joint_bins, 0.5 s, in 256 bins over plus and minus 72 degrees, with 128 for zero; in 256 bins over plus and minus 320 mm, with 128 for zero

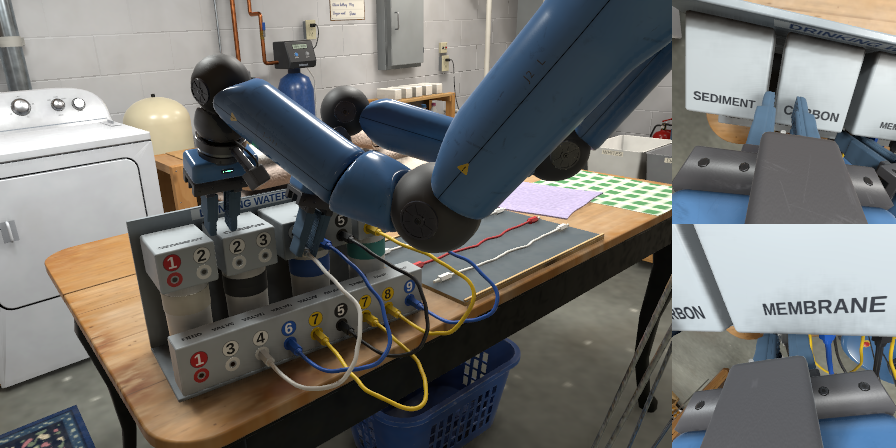R joints -33 31 78 6 -90 57, 570 137 171, 22 28 -94, -35 -87 -34, 14. L joints 5 30 91 9 -102 -23, 656 228 228, 33 -13 -94, -37 -93 0, 22. Torso joints 698. Base. Camera 45 728 485, 58 -75 -33, -80 -60 -5

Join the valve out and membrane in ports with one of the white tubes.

130 130 124 129 130 126 1 128 128 125 128 130 128 59 128 128 128 128
